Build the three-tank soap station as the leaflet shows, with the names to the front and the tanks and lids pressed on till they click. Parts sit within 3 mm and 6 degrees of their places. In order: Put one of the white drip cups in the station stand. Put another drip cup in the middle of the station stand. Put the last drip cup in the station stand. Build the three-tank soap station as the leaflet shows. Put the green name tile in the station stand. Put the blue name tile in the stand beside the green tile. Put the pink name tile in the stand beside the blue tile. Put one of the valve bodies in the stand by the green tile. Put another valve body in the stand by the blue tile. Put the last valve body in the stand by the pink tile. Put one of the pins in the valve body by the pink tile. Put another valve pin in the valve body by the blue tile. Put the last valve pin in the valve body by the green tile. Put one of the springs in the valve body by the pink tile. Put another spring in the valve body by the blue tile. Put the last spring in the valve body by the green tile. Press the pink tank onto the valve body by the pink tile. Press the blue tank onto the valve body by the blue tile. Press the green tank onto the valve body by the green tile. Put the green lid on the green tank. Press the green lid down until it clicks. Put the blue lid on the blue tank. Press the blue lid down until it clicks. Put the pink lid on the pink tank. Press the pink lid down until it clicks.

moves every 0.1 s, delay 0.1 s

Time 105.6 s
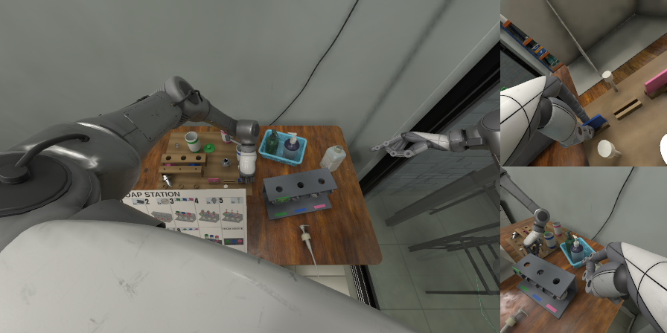C558 R614636338452582469458510590000t527585603i530614634m505543570r489540563e633598246 L494699357499600500500500600000t517460634i518439636m507453580r489456572e453586349 E522558

Lt501495500i501506500
Lt501492497i502509497r500500499
Lt502478490i504523489m500500497r500500497
Lt505464480i507534479
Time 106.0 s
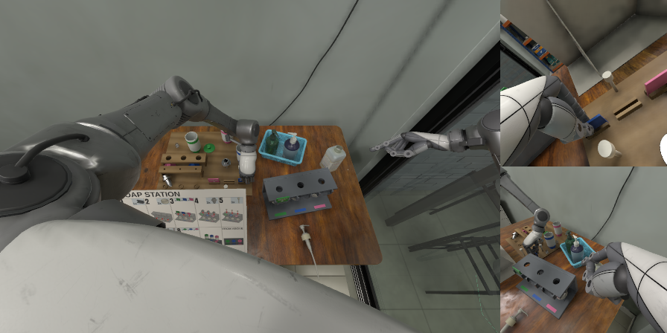C558 R614636338452582469458510590000t527585603i530614634m505543570r489540563e633598246 L494699357499600500500500600000t517458635i518442636m507453580r489456571e453585350 E522558

Lt505460478i507536476m500500496r500500497
L499496499t505461479i507539476m500500497r500500497e503497501
L499489499t505463480m500500497r500500497e501490505
L499480499500500499500t505463480m500500497r500500497
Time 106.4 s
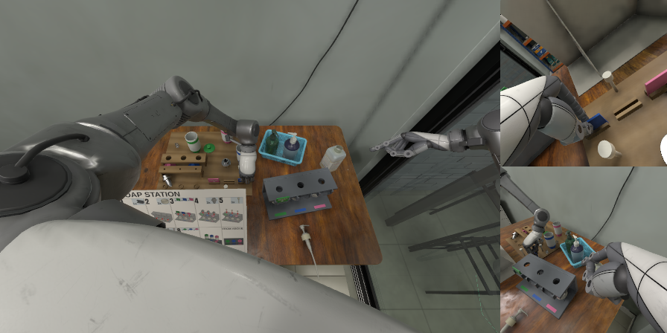C558 R614636338452582469458510590000t527585603i530614634m505543570r489540563e633598246 L494698357499600500500500600000t518456634i518442636m507453576r489456568e453585350 E522558

L500473499500499499500t504464480m500500497r500499497
L504465497500498499500t504464480i508540475m500500497r500499497
L512457493500498498500t504464480m500500497r500499497
L521454488500498497500t504464480m500500497r500499497
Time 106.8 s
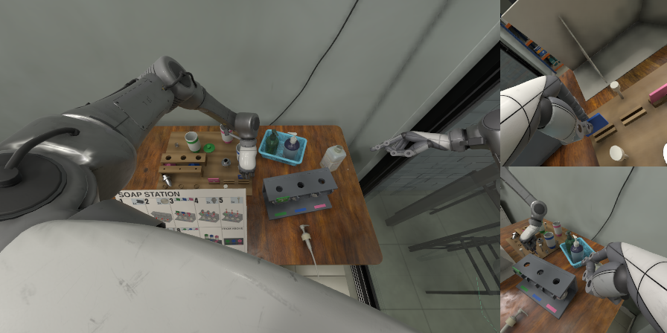C558 R614635338452582469458510590000t527585603i530614634m505543570r489540563e633598246 L495687357501600501499499600000t518455634i518441636m507453572r489455564e449574354 E522558

L529457484499497497500t504464480m500499497
L535463481499497498500t504464480r500499499
L539467480499498498500t504464480r500499499
L540470480500498498500t504464480m500499499
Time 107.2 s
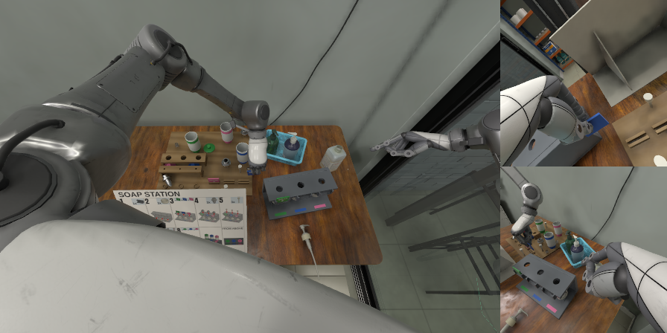C558 R614635338452582469458510590000t527585603i530614634m505543570r489540563e633598246 L507670351504600501495499600000t518455634i518442636m507452568r489454561e449561357 E522558

L540470479500497498500t504464480e522484501
L540470478499497497500t504464480e522484500
L540470479499498497500t504464480
L540471479500498497500t504464480
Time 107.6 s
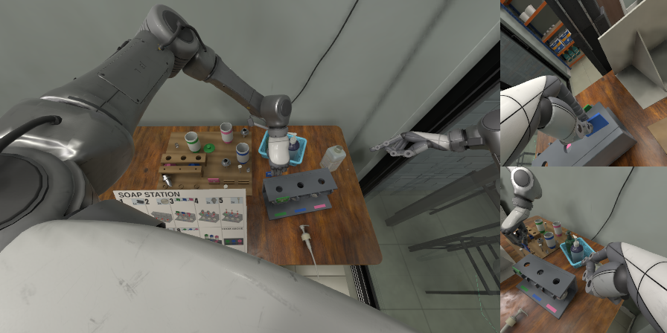C558 R614636338452582469458510590000t527585603i530614634m505543570r489540563e633598246 L525657342507600502491499600000t518455634i518442636m507451567r489454560e457553358 E522558

L540471479500498497500t504464480
L540477479500497497500t504464480
L539488479500497496500t504464480
L533504483500496496500t504464480
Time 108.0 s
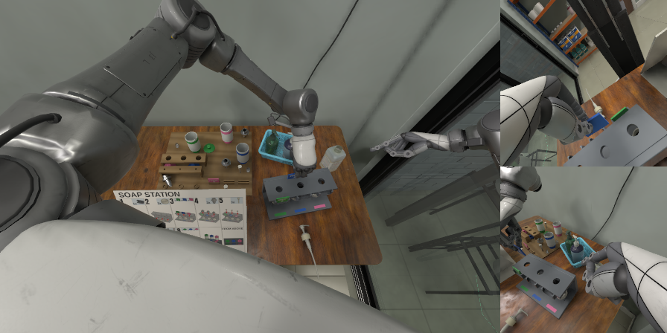C558 R614636338452582469458510590000t527585603i530614634m505543570r489540563e633598246 L542646334510599502488499599000t518455634i518442636m507451567r489454560e468548357 E522558

L522522488500496496500t504464480
L511534493500497497500t504464480
L503539497501498497500t504464480
L499536499501498497500t504464481
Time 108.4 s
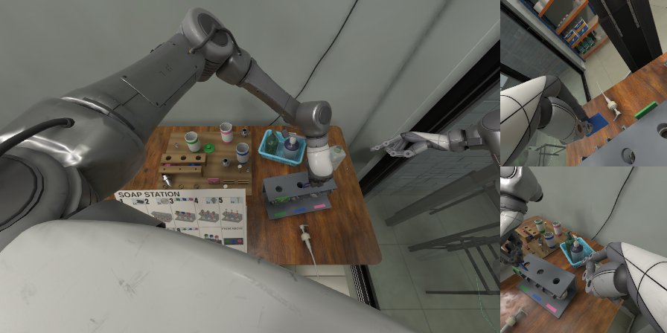C558 R613636338452582469458510590000t527585603i530614634m505543570r489540563e633598246 L553654329514599503483500599000t518455634i518442636m507451567r489454560e475556355 E522558

L497530499t504464481
L498520499t504464481
L499509499t504464481
Lt504464481
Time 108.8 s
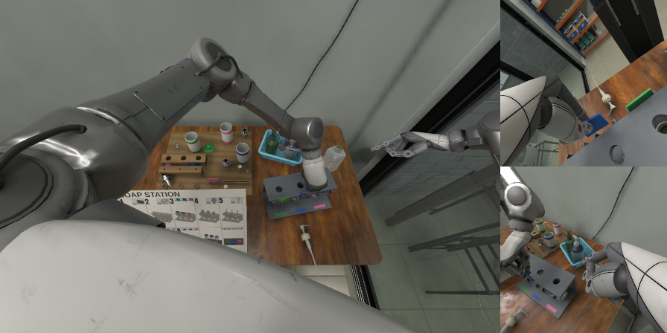C558 R614636338452582469458510590000t527585603i530614634m505543570r489540563e633598246 L554666328516599503482500598000t518455634i518442636m507451567r489454560e475566352 E522558

Lt504464481
Lt504464481
L498499500t504464481
Lt504464481i508541475
R498498499 L498499500t504464481
Lt504464481
R498499499 Lt504465481
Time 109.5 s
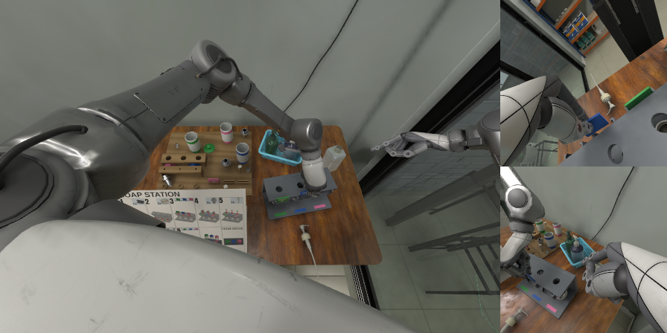C558 R613636338452582469458510590000t527585603i530614634m505543570r489540563e633598246 L554667328517599504481500598000t518455634i518441636m507451567r489454560e475567352 E522558

Lt504465481
R498499500 Lt504465481
Lt504465481
L499500500497500500500t504465481
L499501501495501500500t504465481i509541474
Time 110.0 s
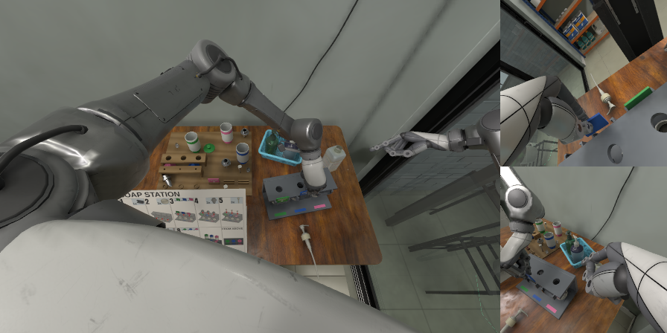C558 R613636338452582469458510590000t527585603i530614634m505543570r489540563e633598246 L554667328517599503481500598000t518455634i518441636m507451567r489454560e475567352 E522558

L498502501494501500500t504465481
L498502501495501500500t504465481
L499503500497501500500t504465481
L499505499t504465481
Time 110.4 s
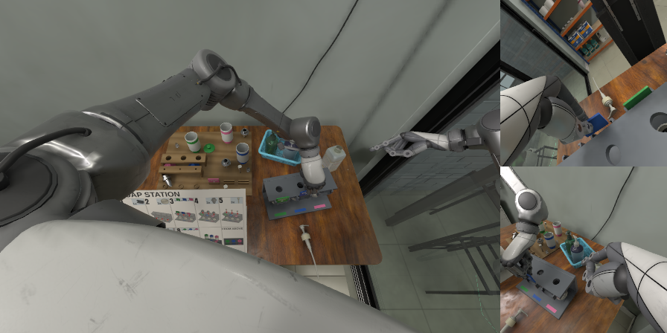C558 R613636338452582469458510590000t527585603i530614634m505543570r489540563e633598246 L554668329516599495483508598000t518455634i518441636m507451567r489454560e475571351 E522558

L498504500t504465481
L497501502t504465481
L496499501t504465481
L495499500t503465481
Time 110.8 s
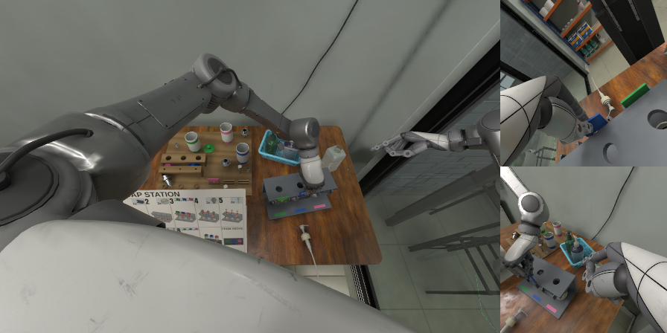C558 R613636338452582469458510590000t527585603i530614634m505543570r489540563e633598246 L553670329516599495483508598000t518455634i518441636m507451567r489454560e475573351 E522558

L495499499t503465481
L496499499t503465481
L498500500499500504500t503465481
L501501500498500508500t503465481
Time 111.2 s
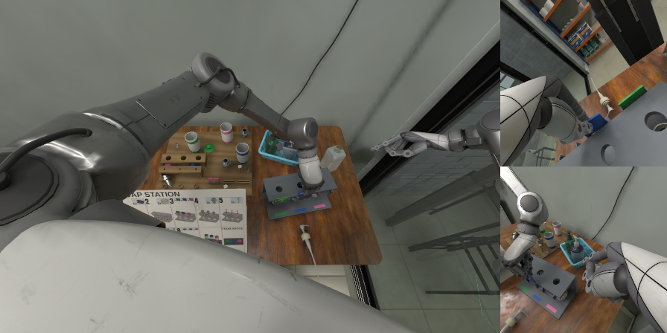C558 R613636339452582469458510590000t527585603i530614634m505543570r489540563e633598246 L552670329516599494483508598000t518455634i518441636m507451567r489454560e474573351 E522558

L503502500498500510500t503465481
R499499499 L504502500499500509500t503465481
L502502500500500506500t503465481
L501503500500500504500t503465481
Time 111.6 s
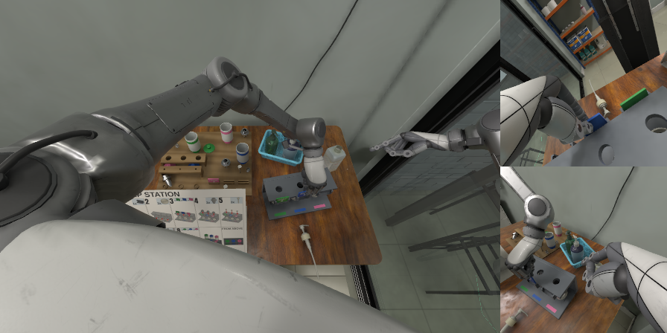C558 R613636338452582469458510590000t527585603i530614634m505543570r489540563e632598246 L553671329503600492482509598000t518455634i518441636m507451567r489454560e482573348 E522558

L500503499t503465481
L500503499500499502500t503465481
L500504499t503465481
L499505499t503465481
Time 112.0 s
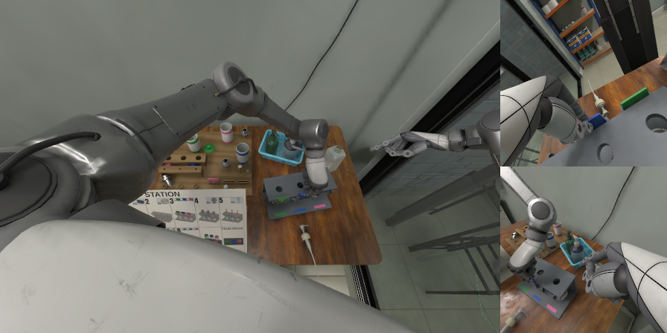C558 R613636338452582469458510590000t527585603i530614634m505543570r489540563e633598246 L554673329499600491481508598000t518455634i518441636m507451567r489454560e485575346 E522558

L498505499t503465481
L498505499t503465481i509541474
Lt503465481
L499500500t503465482
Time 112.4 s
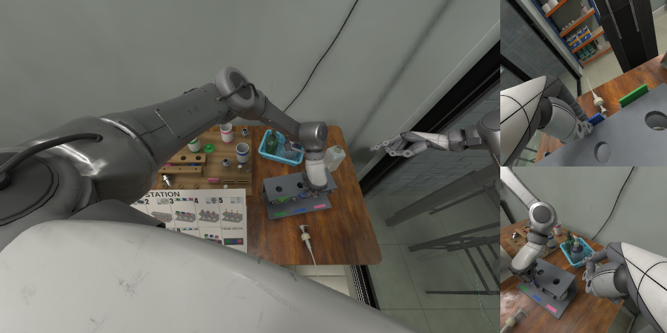C558 R613636338452582469458510590000t527585603i530614634m505543570r489540563e633598246 L554675329499600491481508598000t518455634i518441636m507451567r489454560e486577345 E522558

Lt503465482
Lt503465481
Lt502470485i507537479
Lt501487495i503516494
Lt500501500i500499500
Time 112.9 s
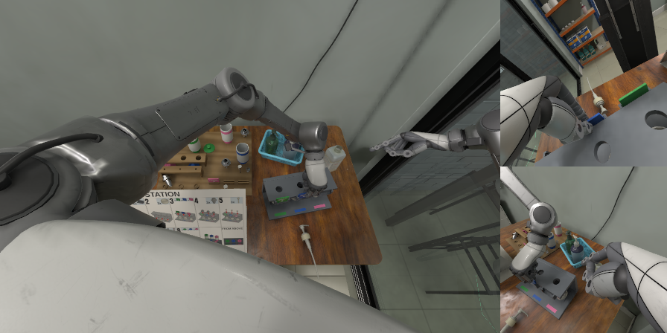C558 R613636338452582469458510590000t527585603i530614634m505543570r489540563e633598246 L554675329499600491481508598000t518455634i518442636m507451567r489454560e486577345 E522558

hold
hold
Lt500500499i499500500
Lt500502499i500499499
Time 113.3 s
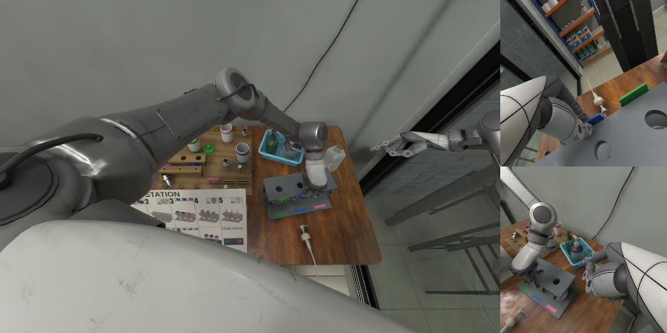C558 R613636338452582469458510590000t527585603i530614634m505543570r489540563e633598246 L554675330499600491481508598000t517457634i518439636m507451567r489454560e486577345 E522558

Lt499506500i499495499m500500502r500501502
Lt499508500i499494498m500500504r500501506
Lt499506501i499495500m500501506r500501506
Li500499500m500502508r500501506
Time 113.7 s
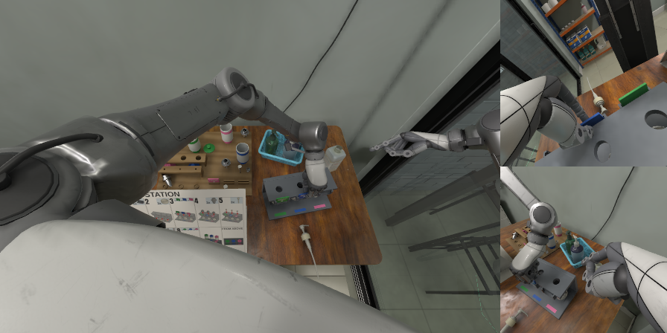C558 R613636338452582469458510590000t527585603i530614634m505543570r489540563e633598246 L554675330499600491481508598003t516462634i517435635m507451569r489455562e486577345 E522558

Lm500501505r500501505
Lm499499504r500501505
Lm499500502r500501503
Lm500500502
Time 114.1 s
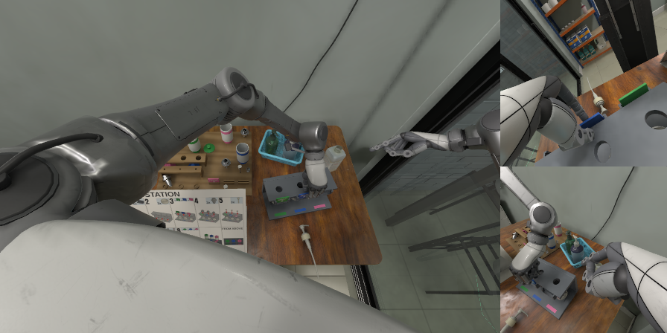C558 R613636338452582469458510590000t527585603i530614634m505543570r489540563e633598246 L554675329499600491481508598005t516465634i517434635m507452577r489456570e486577345 E522558

L498498499t500499500m500500502
Lm500500502
hold
L499498499
L499489499t500501500
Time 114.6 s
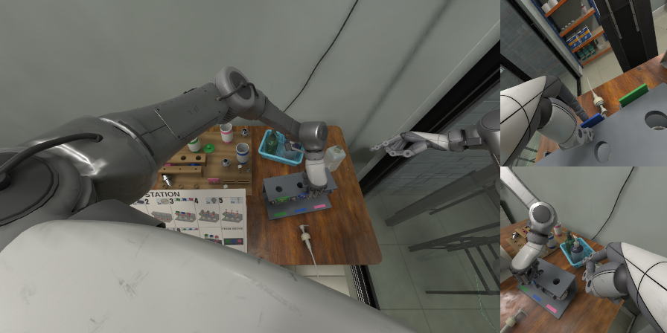C558 R613636338452582469458510590000t527585603i530614634m505543570r489540563e633598246 L554675329499600491481508598004t516464634i517434635m507452580r489457571e486577345 E522558

L497479499
L484480504500502500500
L468489508501503499500
L455498512501503499500e469488514
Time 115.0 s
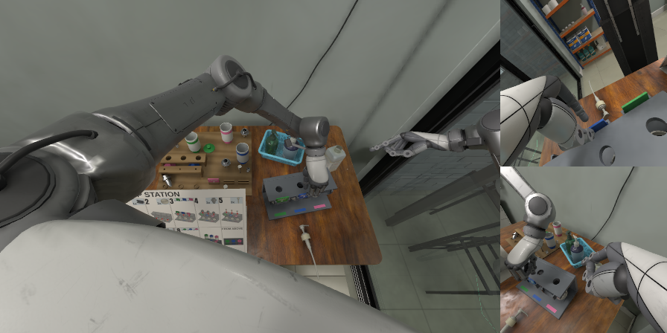C558 R613636338452582469458510590000t527585603i530614634m505543570r489540563e632598246 L552669330499600492482508598005t516465634i517434635m507453580r489457571e483571348 E522558

L450503513500502500500
L449505514500502501500
L449507513501503501500
L450507513501503500500
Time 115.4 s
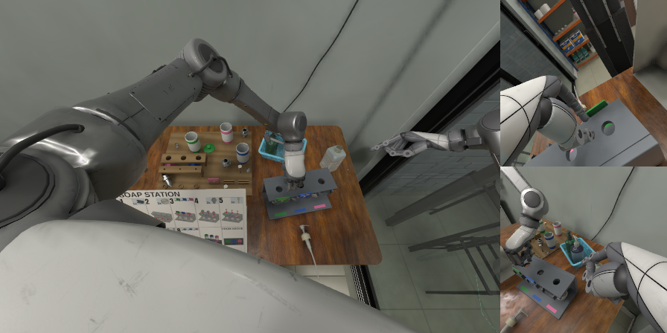C558 R613636338452582469458510590000t527585603i530614634m505543570r489540563e633598246 L533669336500600493486506599005t516465634i517434635m507453580r489457571e468566354 E522558

L449507513501502500500
L449507513501502500500
L449507513501503500500
L449507514501503501500
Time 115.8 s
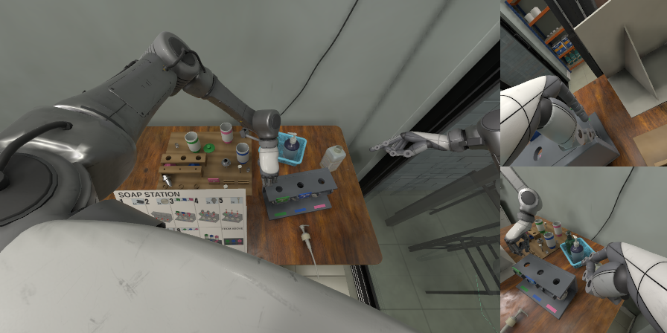C558 R613636338452582469458510590000t527585603i530614634m505543570r489540563e633598246 L511673342500600495489505599005t516465634i517434635m507453580r489457571e452565356 E522558

L450507513501503501500
L450507513501503500500e474498499
L450507513501502500500
L450507513501502500500
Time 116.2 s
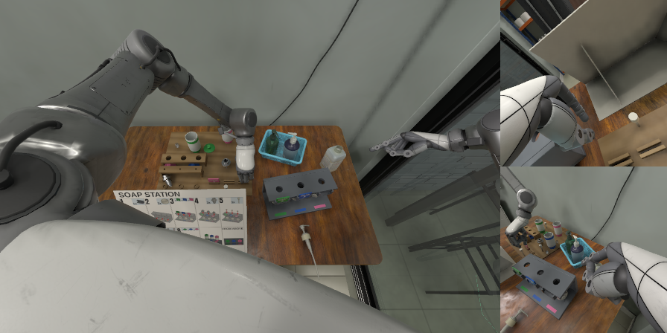C558 R613636338452582469458510590000t527585603i530614634m505543570r489540563e633598246 L490676348500600497494503600005t516465634i517434635m507453580r489457571e439563356 E522558

L451507513501502500500
L453508513501502501500
L456509511501502501500
L465511509502502500500
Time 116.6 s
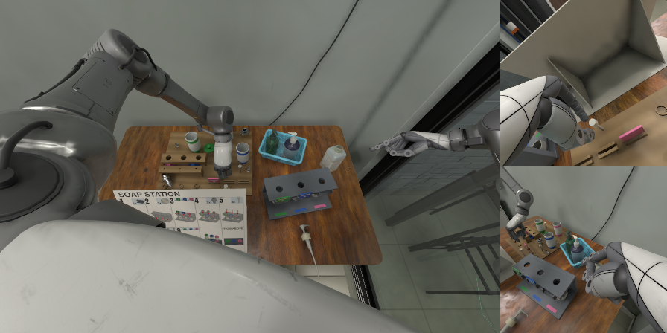C558 R614635338452582469458510590000t527585603i530614634m505543570r489540563e633598246 L470679354500600498496502600005t516465634i517434635m507453580r489457571e427563354 E522558

L476511506502502500500
L487507503
hold
hold
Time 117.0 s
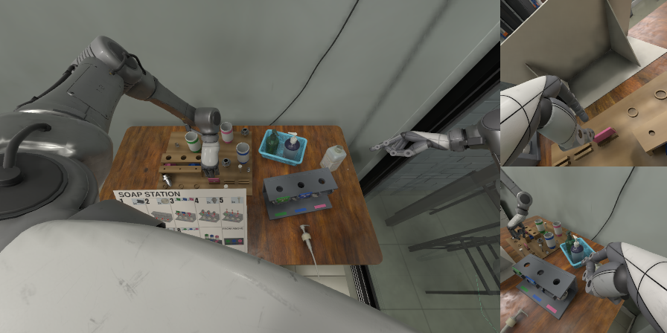C558 R614635338452582469458510590000t527585603i530614634m505543570r489540563e634598246 L459683357501600500499500600005t516465634i517434635m507453580r489457571e422565352 E522558

L500499499
hold
L500499499500501500500
L500499499
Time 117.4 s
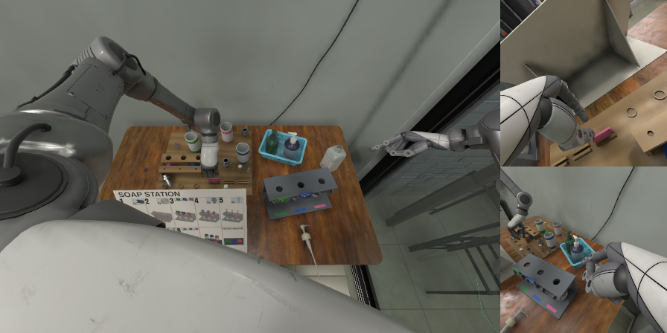C558 R613635338452582469458510590000t527585603i530614634m505543570r489540563e633598246 L459684357500600500499500600005t516465634i517434635m507453580r489457571e422565353 E522558

R500499498
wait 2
R500499499
hold
L500504499
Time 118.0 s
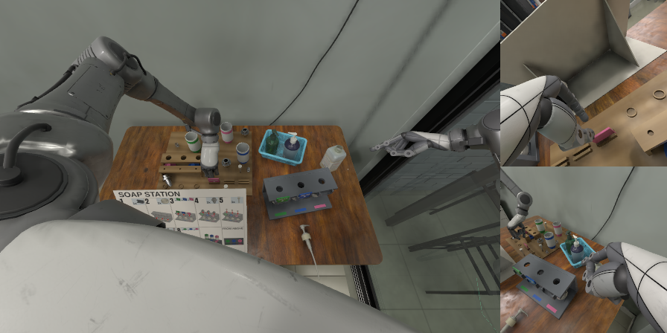C558 R614635338452582469458510590000t527585603i530614634m505543570r489540563e634598246 L459684357500600500500500600005t516465634i517434635m507453580r489457571e422565353 E522558

L500515499
L501524499
L500528499
L500525499
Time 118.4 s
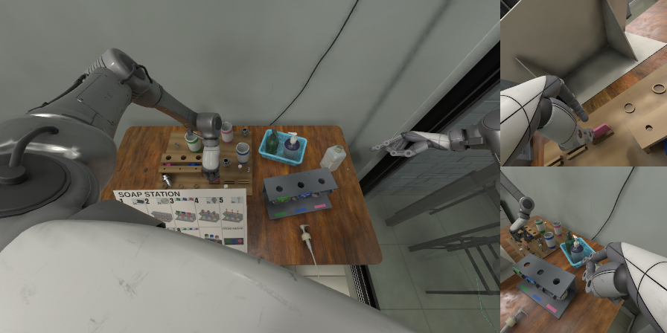C558 R614635338452582469458510590000t527585603i530614634m505543570r489540563e633598246 L459691357500600499500501600005t516465634i517434635m507453580r489457571e424571352 E522558

L500518498
L500511498
L500505499
hold
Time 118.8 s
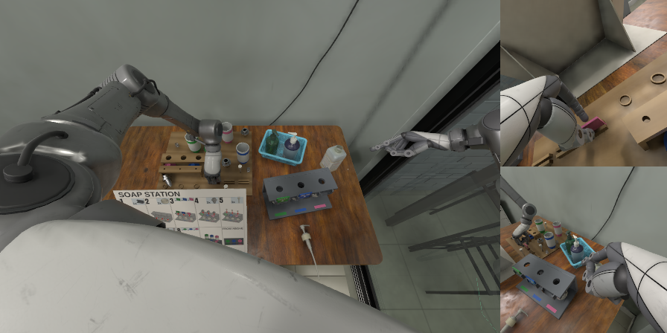C558 R614635338452582469458510590000t527585603i530614634m505543570r489540563e633598246 L459698357500600499500501600005t516465634i517434635m507453580r489457571e427579350 E522558

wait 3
L500499499
hold
L501499499
hold
hold
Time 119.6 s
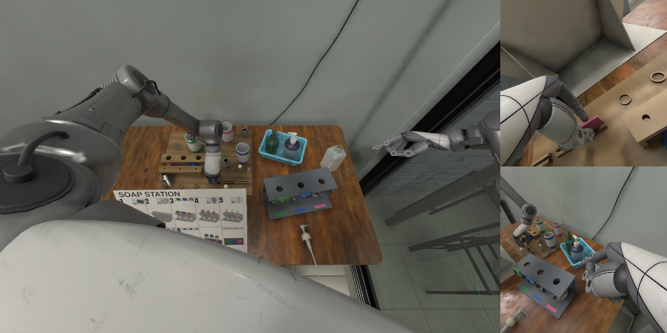C558 R614635338452582469458510590000t527585603i530614634m505543570r489540563e633598246 L460699357500600500500500600005t516465634i517434635m507453580r489457571e428579350 E522558

hold
Lt501497500i500501500
Lt501495500i500503500
Li500503500
Lt501496500i500504500
Lt501496500i500504500
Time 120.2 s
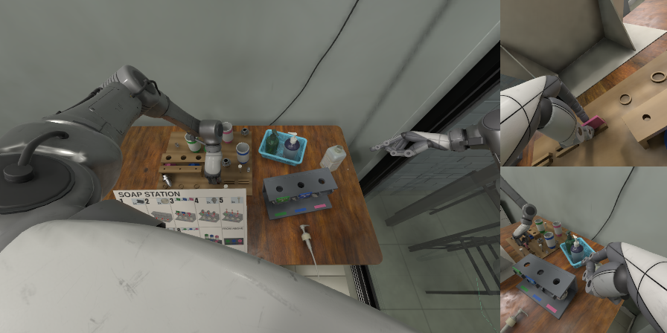C558 R614635338452582469458510590000t527585603i530614634m505543570r489540563e633598246 L460699357500600500500500600000t517461634i517437635m507453580r489457571e428579350 E522558

Li500504500
Lt501496500i501504500
Lt500497499i500503499
Lt502482492i503518492m500500498r500500498
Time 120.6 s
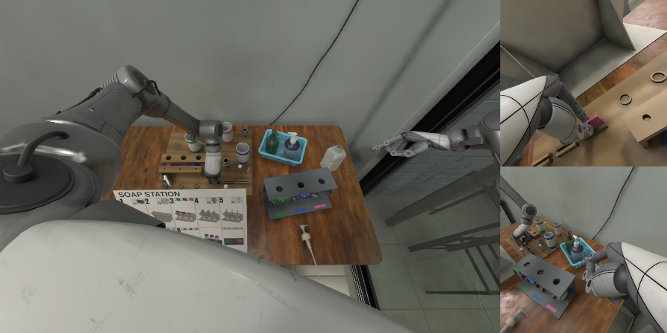C558 R614635338452582469458510590000t527585603i530614634m505543570r489540563e633598246 L460699357500600500500500600000t517458635i518440636m507453580r489457571e428579350 E522558

L499499499t504468484i506531483m500500496r500500497
L499496498t505463479i508535478r500500497
L499490499t505464480i508534479m500500497r500500497
L500483499t504464480i507534479m500500497r500500497e500486505
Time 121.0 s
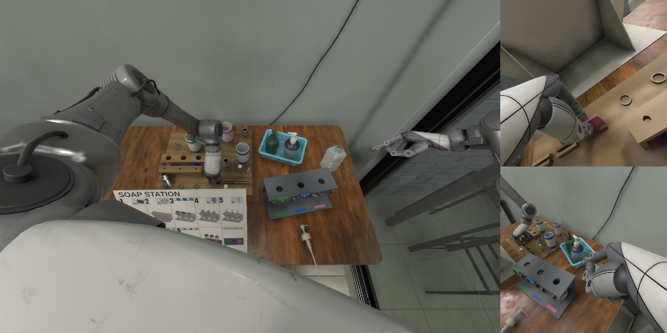C558 R614635338452582469458510590000t527585603i530614634m505543570r489540563e633598246 L459698357500600500500500600000t518456633i518442635m507452576r489456568e427578350 E522558

L501476499500499500500t504464480m500500497r500500497
L506468498500498499500t504464480m500500497r500500497
L515461496500498498500t504464480m500500497r500499497
L526460493500498498500t504465480m500500497r500499497
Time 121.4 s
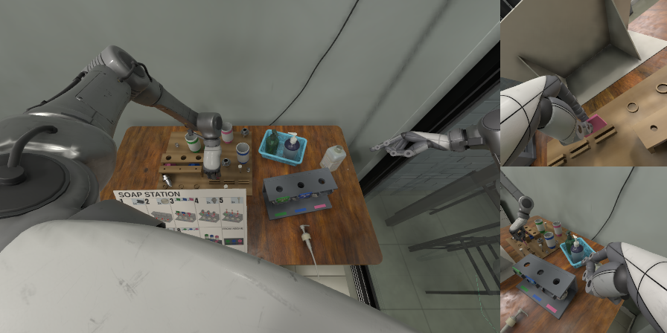C558 R614635338452582469458510590000t527585603i530614634m505543570r489540563e633598246 L461687357501600501498499600000t518455633i518442635m507452573r489456564e424569352 E522558

L537466491500498498500t504465480m500500497
L544474490499498498500t504465480m500500497r500499498
L548481489499498498500t504465481i507535479m500499497
L549485489t504465481r500499499e529496506
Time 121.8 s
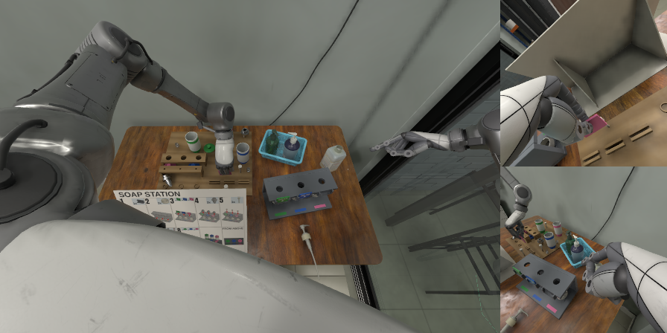C558 R614635338452582469458510590000t527585603i530614634m505543570r489540563e633598246 L478674353504600501495499600000t518455633i518442635m507452569r489455561e427559355 E522558

L550485488500498498500t504465481r500498499e531497506
L550485488500498498500t504465481e532498505
R499499498 L549485488500498498500t504465481
L550485489500498498500t504465481
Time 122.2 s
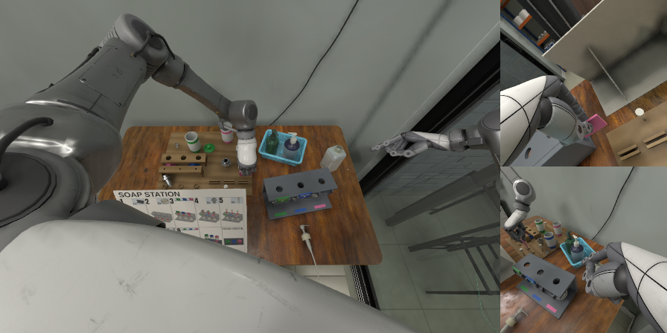C558 R614635338452582469458510590000t527585603i530614634m505543570r489540563e633598246 L499668349506600501492500600000t518455633i518442635m507451568r489453560e439557357 E522558

L549486488500498498500t504465481
L549486488500498497500t504465481
L549485489500498497500t504465481
L548485489501498498500t504465481
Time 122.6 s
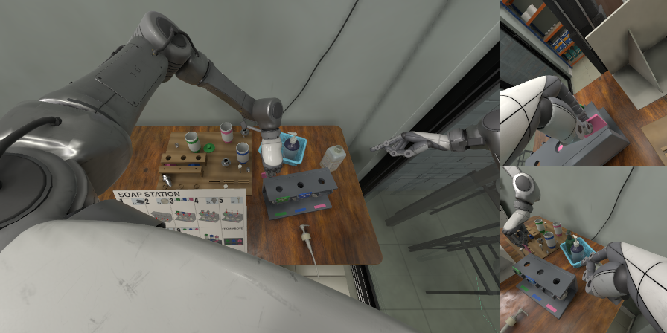C558 R614635338452582469458510590000t527585603i530614634m505543570r489540563e633598246 L520662344508600501489500599000t518455633i518442635m507451568r489453560e452557358 E522558

L549485488501498498500t504465481
L549486488500498497500t504465481
L549485489500498497500t504465481
L548485489501498498500t504465481
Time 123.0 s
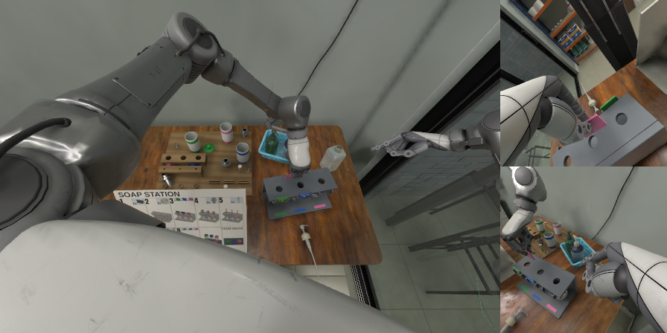C558 R614635338452582469458510590000t527585603i530614634m505543570r489540563e633598246 L542656339511599501487500599000t518455633i518442635m507451568r489453560e466556357 E522558

L548487488501498498500t504465481
L547491489501498497500t504465481e538504487
L545500489500497497500t504465481
L539512491500497497500t504465481
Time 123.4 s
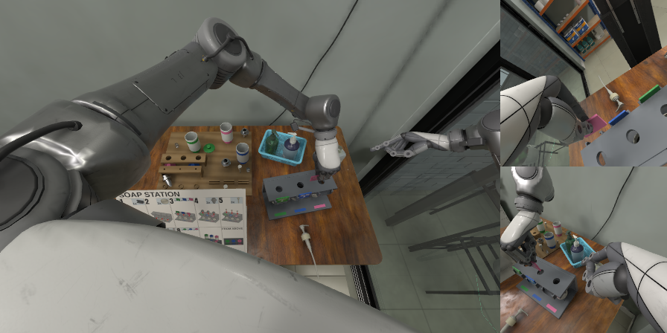C558 R613636338452582469458510590000t527585603i530614634m505543570r489540563e633598246 L563652335513599502484500599000t518455633i518442635m507451568r489453560e481557352 E522558

L527526493501498497500t504465481
L516531496501498497500t504465481
L506530497501498497500t504465481
L500522498t504465481
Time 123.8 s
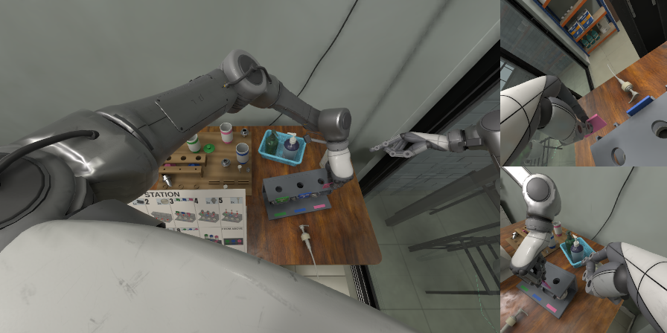C558 R613636338452582469458510590000t527585603i530614634m505543570r489540563e632598246 L574663332516599502480501598000t518455633i518442635m507451568r489453560e492568345 E522558

L498511499t504465481
Lt504465481
Lt504465481
Lt504465481
